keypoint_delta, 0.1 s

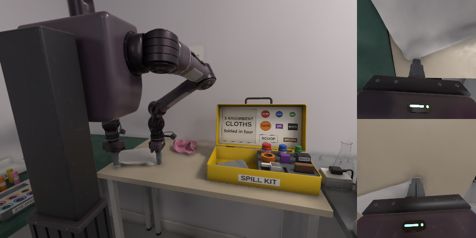R -124 434 928, 0 100 0, -18 0 -98, 1. L -348 422 917, 0 100 0, 91 0 -41, 0. Base. Camera 450, -1 22 98, 100 5 0

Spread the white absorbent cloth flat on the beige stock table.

R500502500501499504499499496 L500511503505499498497499501 B500500500
